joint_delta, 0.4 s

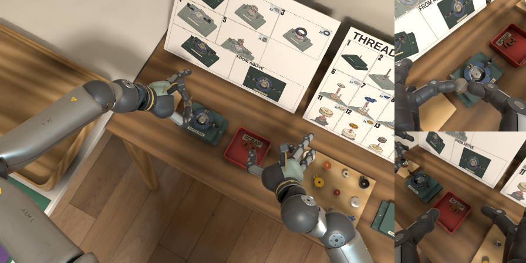R joints 26 13 -48 115 -35 -70 147, 531 104 139, 63 43 -64, 59 -81 4, 64, tips 0 -41 145, 23 101 131, 0 40 147, -23 102 129. L joints 77 76 -98 100 -31 10 151, 584 344 92, 47 -48 -74, -78 -62 -8, 15, tips 0 19 129, 23 -78 145, 0 -14 131, -23 -79 145. Torso joints 745. Camera 158 120 1271, 29 14 -95, 40 -91 -1

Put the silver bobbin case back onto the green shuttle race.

R331394734604307436444501i500502498m500501500r500499501 L475466492528534446520485t500490494i500500500m500514491r500500500
